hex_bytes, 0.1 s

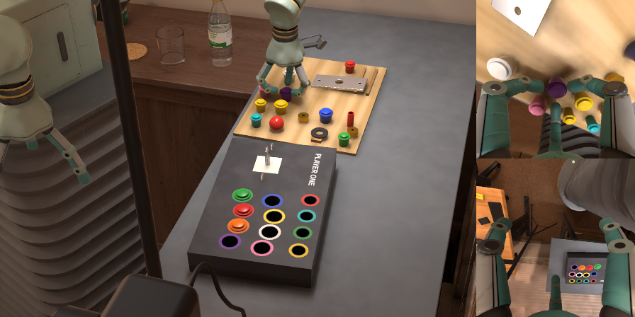R -364 747 944, 0 100 0, 67 0 74, 142, tips 0 -82 147, 71 41 147, -71 41 147. L 72 989 1530, 0 100 0, 71 0 -70, 40, tips 0 28 133, 24 -14 133, -24 -14 133. Base. Camera 1022, -3 61 79, 100 5 0

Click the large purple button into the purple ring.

8008008008008008000008008008008008008008008008007FC7FF81D800800800C9B8007F17FF7F280980080D8077FF800800800
